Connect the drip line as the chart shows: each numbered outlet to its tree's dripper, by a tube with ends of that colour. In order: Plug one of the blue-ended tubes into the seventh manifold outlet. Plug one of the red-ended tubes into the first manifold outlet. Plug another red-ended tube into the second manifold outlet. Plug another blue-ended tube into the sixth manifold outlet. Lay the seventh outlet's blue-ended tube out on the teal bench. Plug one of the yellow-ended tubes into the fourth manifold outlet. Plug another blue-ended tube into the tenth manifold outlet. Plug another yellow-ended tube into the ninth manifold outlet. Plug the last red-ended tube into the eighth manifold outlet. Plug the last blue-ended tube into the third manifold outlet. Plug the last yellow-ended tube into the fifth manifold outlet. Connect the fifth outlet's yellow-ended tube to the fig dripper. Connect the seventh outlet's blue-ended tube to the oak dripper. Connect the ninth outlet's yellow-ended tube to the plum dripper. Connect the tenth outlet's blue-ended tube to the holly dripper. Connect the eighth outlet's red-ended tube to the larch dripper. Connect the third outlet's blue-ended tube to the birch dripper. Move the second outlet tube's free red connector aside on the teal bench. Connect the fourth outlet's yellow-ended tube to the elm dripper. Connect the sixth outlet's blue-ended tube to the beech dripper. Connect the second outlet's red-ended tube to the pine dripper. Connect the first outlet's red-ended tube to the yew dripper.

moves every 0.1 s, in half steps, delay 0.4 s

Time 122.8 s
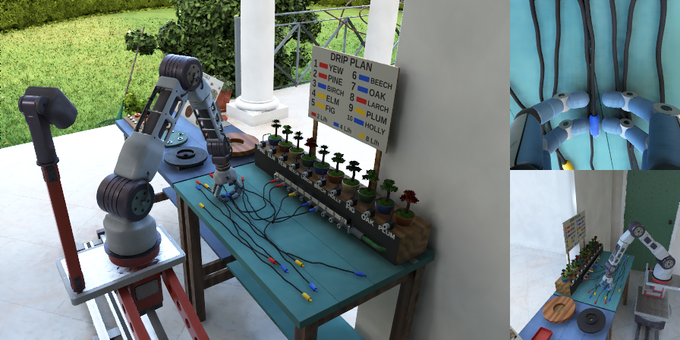C527 R473728631513599505408514464014t519487630i518516630m482516631r482487631e440584587

Rt500503500
Rt500503500i500501501
Rt500503500m500499500
Rt500503500
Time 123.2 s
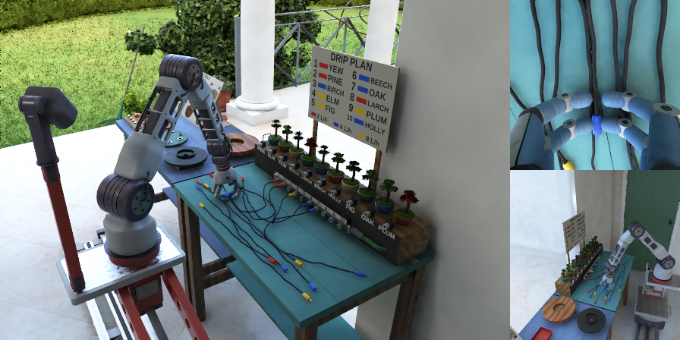C527 R473728631514599506408515464010t519490630i518516630m482515632r482490631e440584587

Rt500503500m500499500
R503508500t500503500
Rt500503500i500501501
Rt500503501
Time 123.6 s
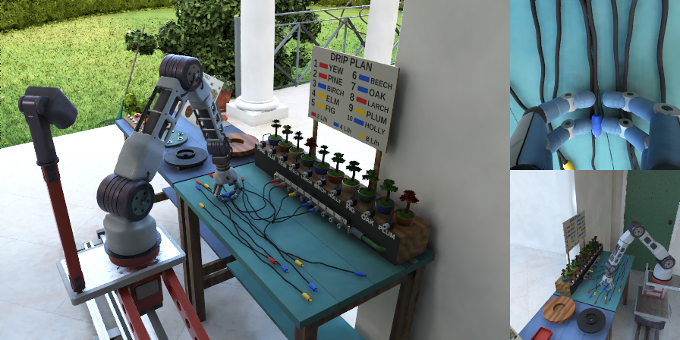C527 R474728631514599506408515464007t519494630i518517630m482515631r482489631e440584587

Rt500503501
R502504499t500501498i500495498m500493497r500506497
R500496500t500507494i500486493m500484491r500515491
R506482501t500511489i500478487m500477485r500521485
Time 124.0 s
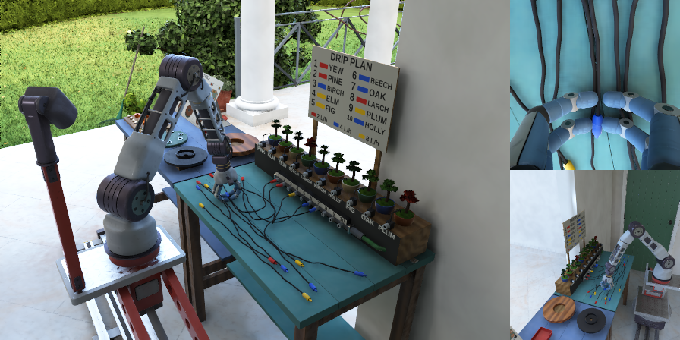C527 R474728631514599506408515464005t519497630i518517630m482516631r482489631e440584587

R514464505t500510492i500482490m500480487r500519487
R518460507t500511492m500480488r500520487
R515470507t500511491i500482489m500479487r500521486
R508484504t500512490i500481488m500478486r500522485
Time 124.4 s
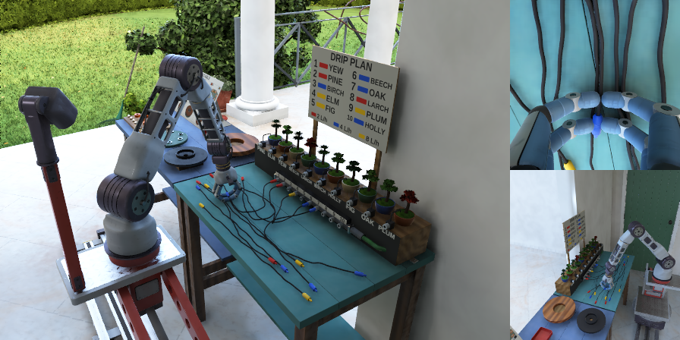C527 R474727631514599506408515464000t519499629i518514628m482514630r482491630e440584587

Rt500513490i500480488m500477485r500522484
R501498502t500513489i500480487m500476484
Rr500523483
R500500500
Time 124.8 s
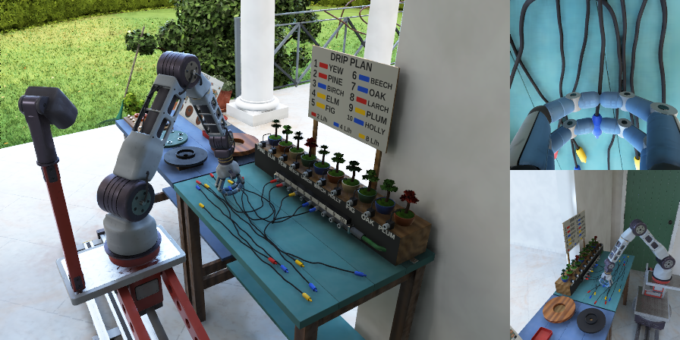C527 R477720633514599506408516464000t519499629i518513629m482513630r482491630e439581583

hold
R503500500500502500500
R506498501498506501500
R511492502498514504500
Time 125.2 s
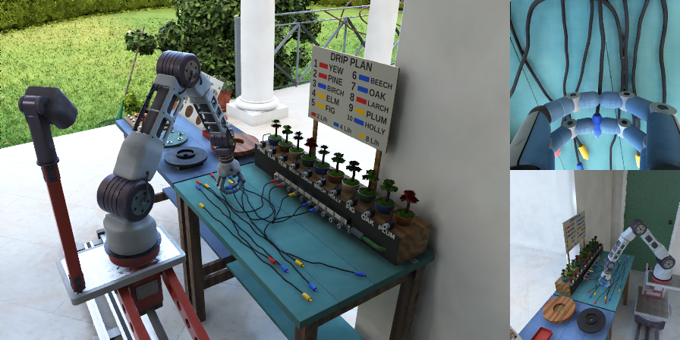C527 R477720633514599506408516464000t519499630i518513629m482513630r482491630e439580583

R520486503498524507500
R528484504497530510500
R534482505498534511500
R534480502498536511500
R536480498500536510500
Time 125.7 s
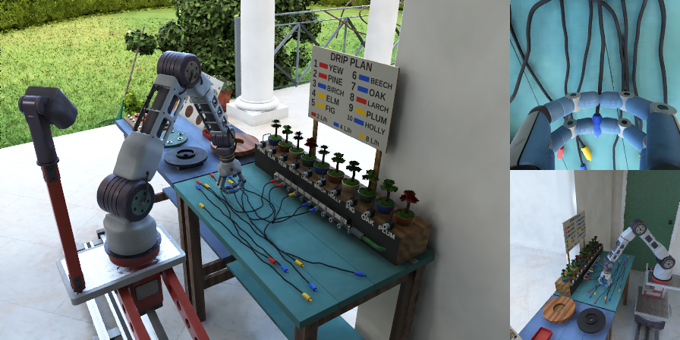C527 R478719633513599504406514468000t519499630i518513629m482513630r482491630e440581583

R540484493500536510500
R547486483500536507500
R551488475501538504500
R557488466500538503500
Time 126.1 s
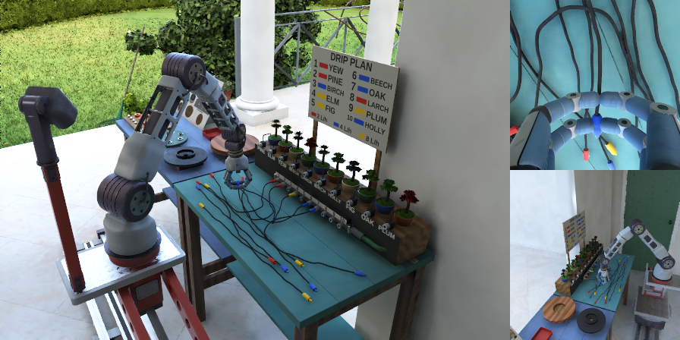C527 R485715633506600501401507492000t519499630i518513629m482513630r482491630e444582582

R562490459500538503500
R564492455500538500500
R566492451500538500500
R568494447500538500500
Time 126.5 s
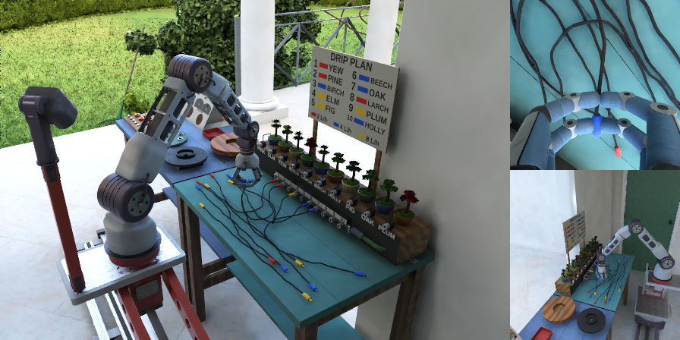C527 R494712630501600500402501519000t519499630i518513629m482513630r482491630e449583579

R571494441500536500500
R573496434499536498500
R573498427499534498500i500480487
R569500422500530500500
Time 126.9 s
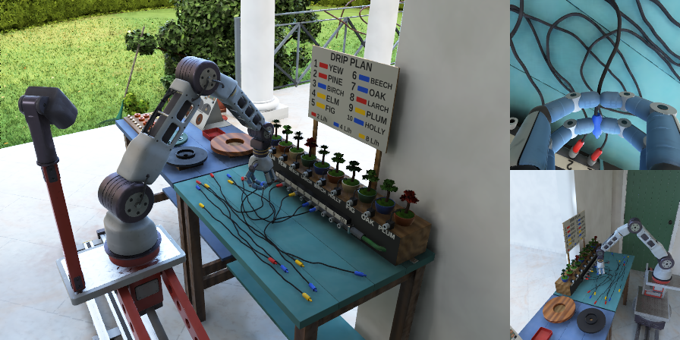C527 R507710621500600500411500546000t519499630i518513629m482513630r482491630e456583574

R568500417500526500500
R567502416499524498500
R566502417499522498500
R564504415500518500500
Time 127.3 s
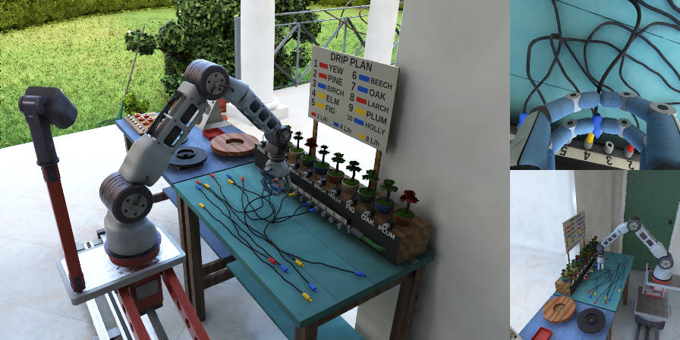C527 R522709607500600500426500568000t519499630i518513629m482513630r482491630e463585566

R563508414500514500500
R562512412499512498500
R562514412499508498500
R561518411
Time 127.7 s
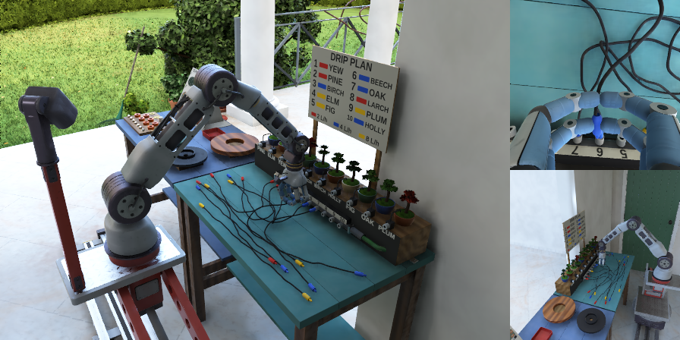C527 R536709589500600500440500580000t519499630i518513629m482513630r482491630e471586558

R558524427
R554532455
R544534482
R531528502
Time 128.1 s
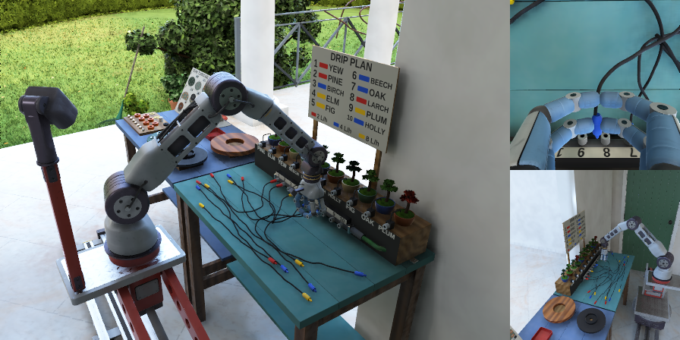C527 R550711570500600500447500585000t519499630i518513629m482513630r482491630e479590548

R518516507
R506508505
hold
hold
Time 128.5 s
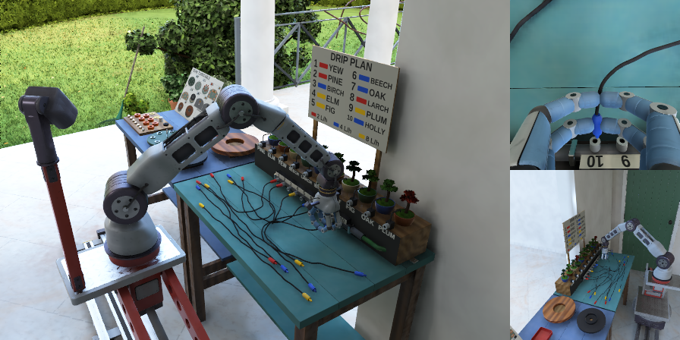C527 R561717560500600500447500585000t519499630i518513629m482513630r482491630e487598543

hold
R508502504
R514504509
R514506509
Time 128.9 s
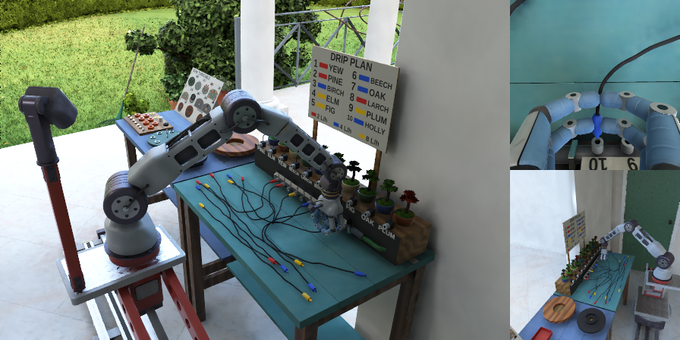C527 R563720561500600500447500585000t519499630i518513629m482513630r482491630e489601544

R513504508
R513502508
R513500511
R514498509t500514489
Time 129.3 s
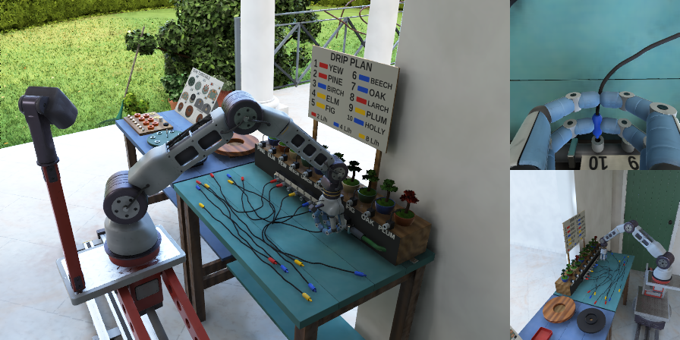C527 R565720561500600500447500585000t519499630i518513629m482513630r482491630e489603545

R514498509
hold
Ri500479487
hold
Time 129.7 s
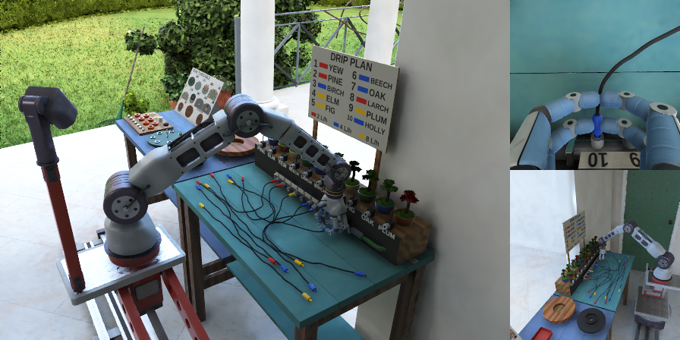C527 R567721563500600500447500585000t519499630i518513629m482513630r482491630e491605545

Ri500479486m500476484
hold
R501498502
R499498498
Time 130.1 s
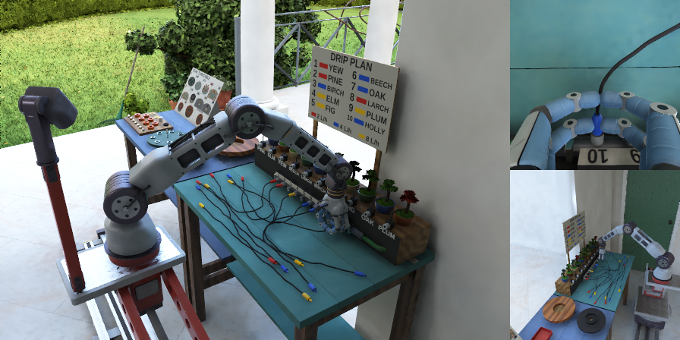C527 R568721564500600500447500585000t519499630i518513629m482513630r482491630e491606546

R498498497
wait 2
Rt500511490i500481488m500478486r500521485
Rt500500496i500490494m500488493r500509492
Rt500487501i500501500m500501499r500495499
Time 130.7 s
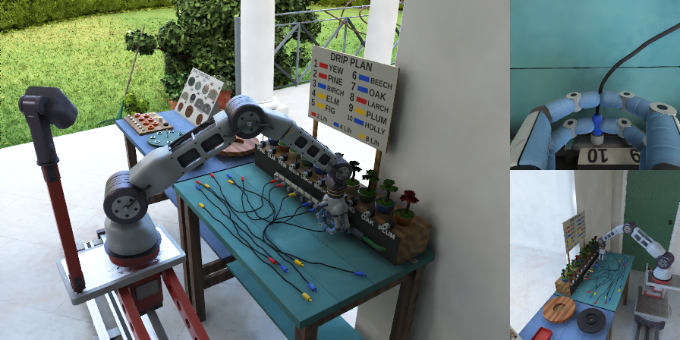C527 R568721564500600500447500585000t519499630i518513629m482513630r482492631e491606546

Rt500483502i500506501m500505500r500490500
Rt500483501i500509502m500507500r500489500
Rt500492500i500506502m500506501r500492501
R498500501t500498499m500502500r500497500
Rt500501500
R498494501m500499500r500501500
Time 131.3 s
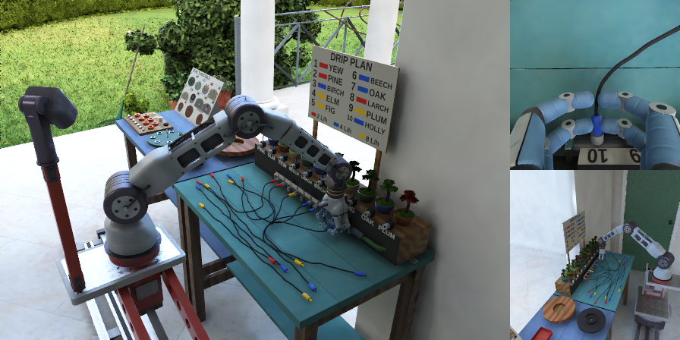C527 R568721563500600500447500585008t519488630i518513629m482514630r482488630e491606546

R498482497
R487464499500498500500
R470448507501494502500
R449452525501484502500
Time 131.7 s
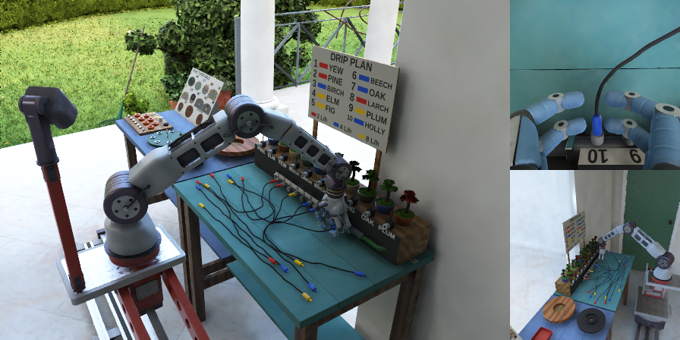C527 R568721563500600500447500585022t519481630i518519631m482519630r482481630e491605546

R432478545502474503500
R419498562502468503500
R414506566502466503500
R414506566504466505500
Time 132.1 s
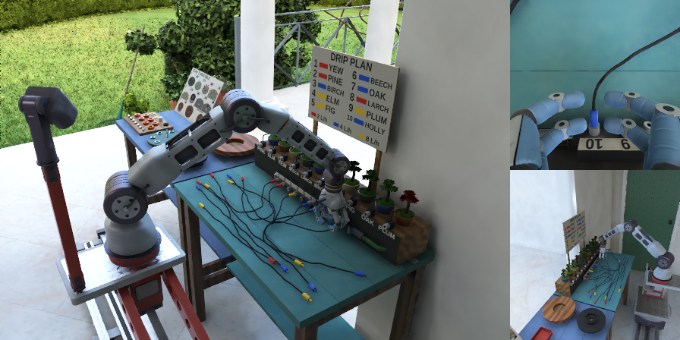C527 R565714564500600500445500584022t519481631i518519631m482518630r482481630e487600545

R414506566504466505500
R414506566504464505500
R414506566504464505500
R416506564504466505500
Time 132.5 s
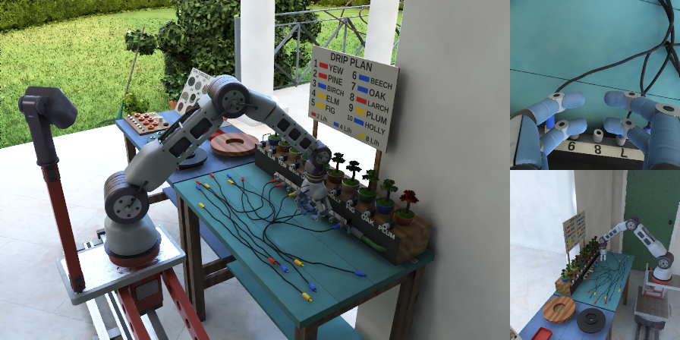C527 R548711576498600502429498570022t519481631i518519631m482518630r482482630e479591551

R414506566502466506500
R414506566501466504500
R415506567501466504500
R415506567502466506500
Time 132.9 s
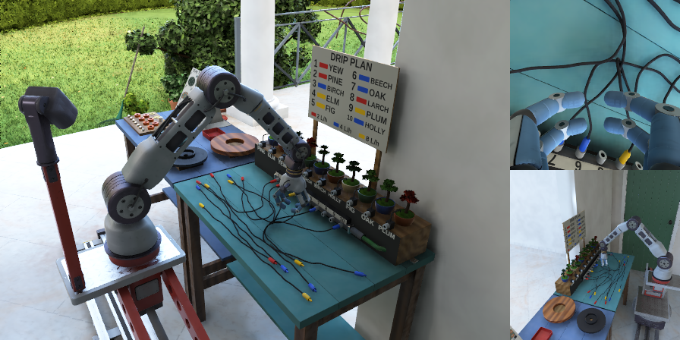C527 R530713590495600503413494549022t519481631i518519631m482518630r482482630e471586558

R414506566502466506500
R414506566501464504500
R414506566501464504500
R414506566499466506500
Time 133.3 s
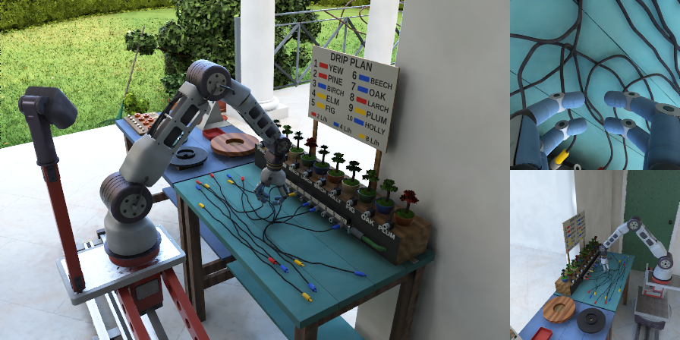C527 R512714604491600502404491526022t519481631i518519631m482518630r482482630e463584566

R417506566499466506500
R415506567499466506500
R414506566500466507500
R414508566499466506500
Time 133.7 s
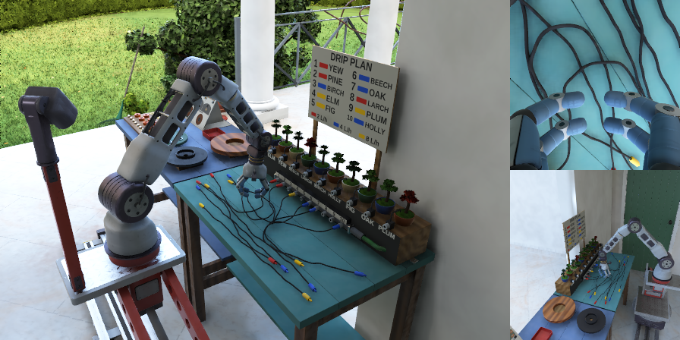C527 R494715618488599500401488500022t519481631i518519631m482518630r482482630e455583574

R415508567499466506500
R416506564499466506500
R424506559501470504500
R438504548500476503500
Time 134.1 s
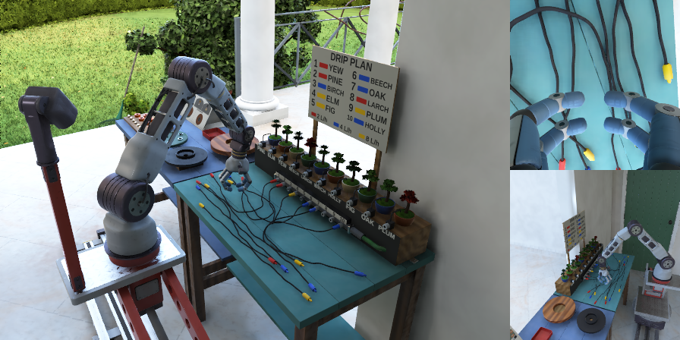C527 R476716632484599495404484475022t519481631i518519631m482518630r482482630e447585584

R459502532500484503500
R477502517498490501500
R492500506
R497500502
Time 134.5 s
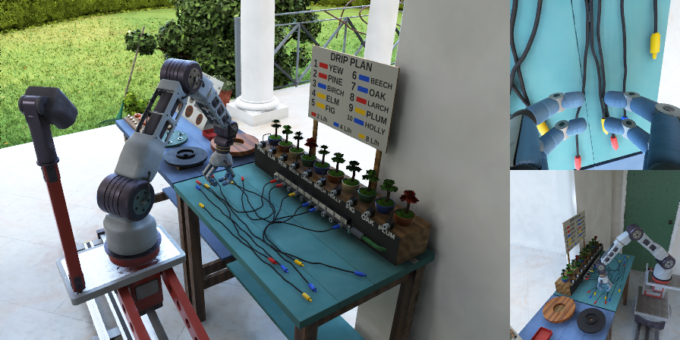C527 R458718646483598490414481453022t519481631i518519631m482518630r482482630e438589593

hold
hold
R499510498
R497522500501498502500
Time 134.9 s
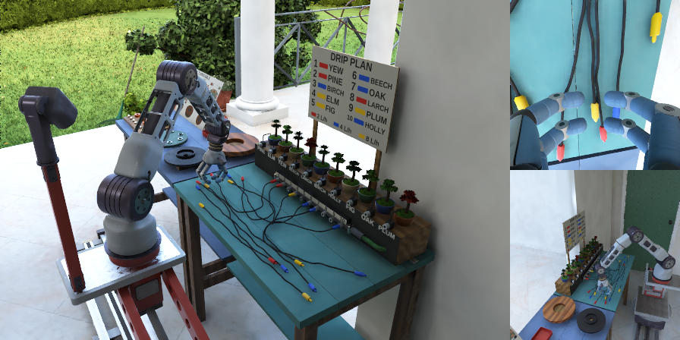C527 R453718650483598488418479446022t519481631i518519631m482518630r482482630e435591597

R494534499501496502500
R493540498500496500500
R493538498500496500500
R496528498
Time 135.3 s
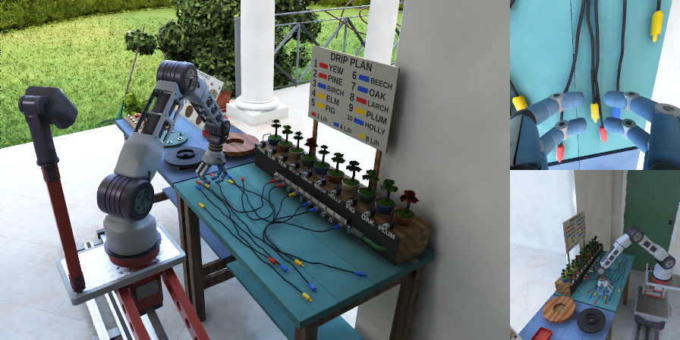C527 R452720650483598488418479446022t519481631i518519631m482518630r482482630e435591597

R499514498
Rt500500501
hold
hold
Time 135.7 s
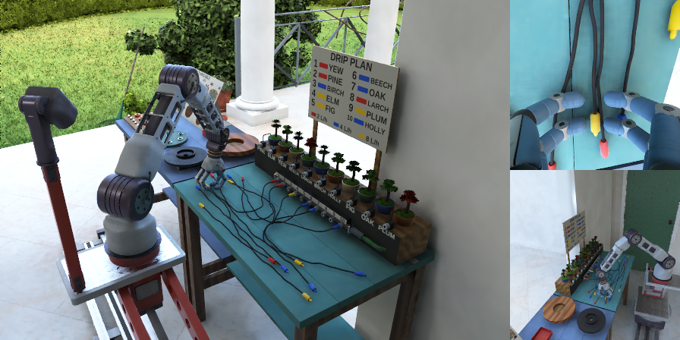C527 R451727650483598488420479443022t519481630i518519631m482518630r482482630e436595600

hold
Rt499500501
hold
hold
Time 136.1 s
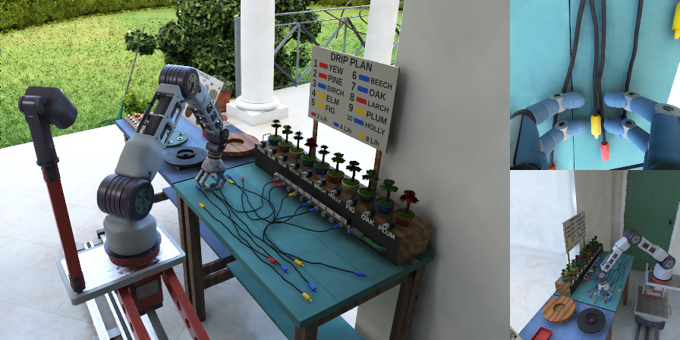C527 R451727650484598489420480443021t519482630i518519631m482518630r482482630e436595600

Rt500500501
Rt500503501i500497500m500497500r500503500
Rt500505500i500495500m500495500r500505500
Rt500505500i500495500
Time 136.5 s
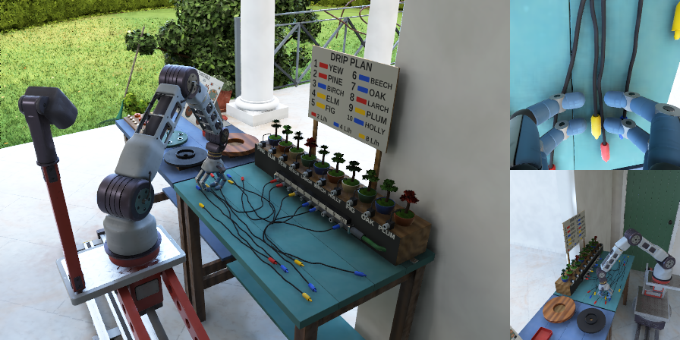C527 R451727650484598489420480444021t518482630i518519631m482518630r482482630e436595600

Rt500505500i500495500m500495500r500505500
Rt500499500i500495500m500495500r500505500
Ri500495500m500495500r500505500
Ri500495500m500501500r500502500
Ri500495500m500501500r500499500
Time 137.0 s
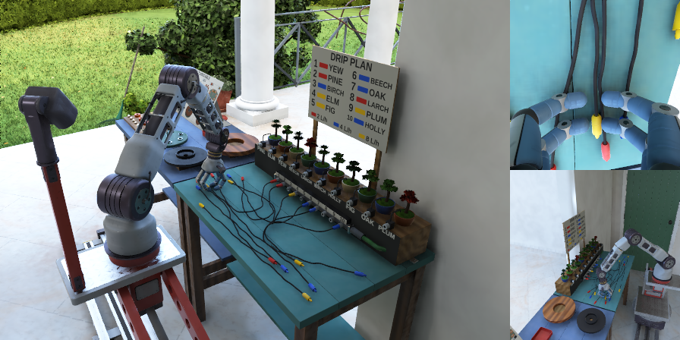C527 R451727650484598489420480444015t518484631i518515631m482515630r482485630e436595600

Ri500495500
Ri500495500
Ri500494500
Ri500494500
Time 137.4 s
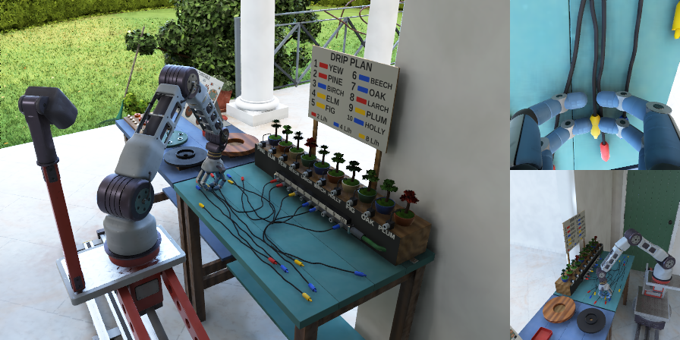C527 R451728650484598489420480443009t518484630i518509631m482512631r482489631e436595600

Rt500505499i500495496m500494497r500506497
Rt500511495i500488490m500486492r500514492
Rt500516491i500482484m500479486r500521486
Rt500516491i500480484m500477484r500524484
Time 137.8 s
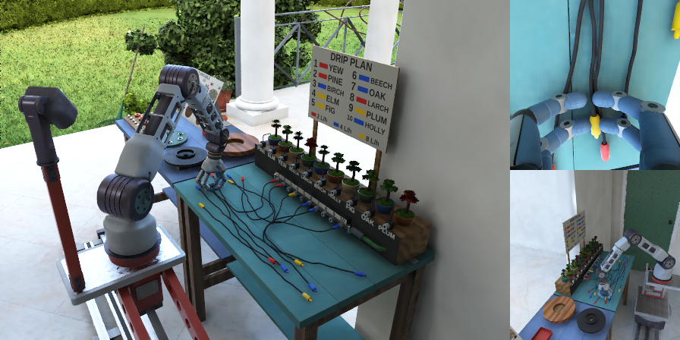C527 R451728650483598488420480444005t518483630i518505631m482513631r482487631e436595600

R499502498
R499492498
R501480502t500515491i500479484m500477484
R509466506500500500500t500516490r500525483
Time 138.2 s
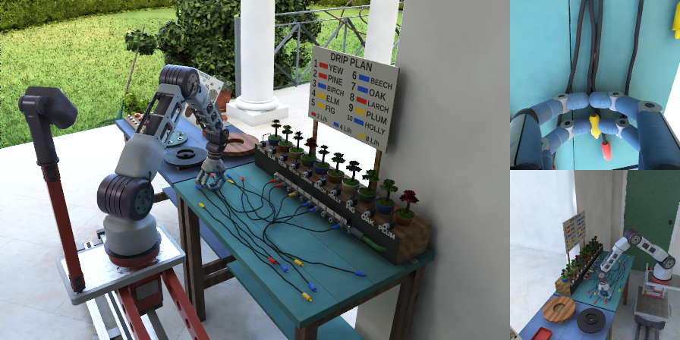C527 R451728650484598488420480443000t518487629i518501629m482511630r482488630e436595601

R514462509m500476484
R513468511i500478483
R509482508m500476483
R505492504i500477482r500526482
